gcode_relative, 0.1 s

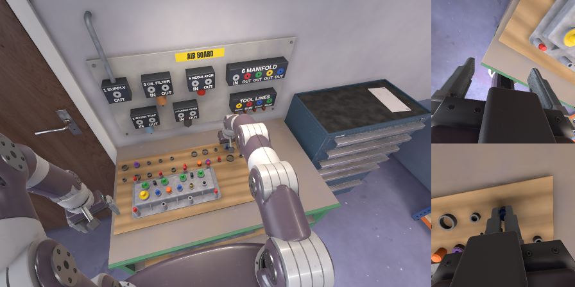R 667 -226 40, 27 0 -96, 2 -100 0, 11. L 347 298 167, 0 0 -100, 36 -93 0, 94. Base. Camera 19 -17 850, 63 -15 -76, -23 -97 0

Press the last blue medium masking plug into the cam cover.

T1 G91 G1 X0.0 Y-0.3 Z0.9 A0.0 B0.0 C0.0 S0.4
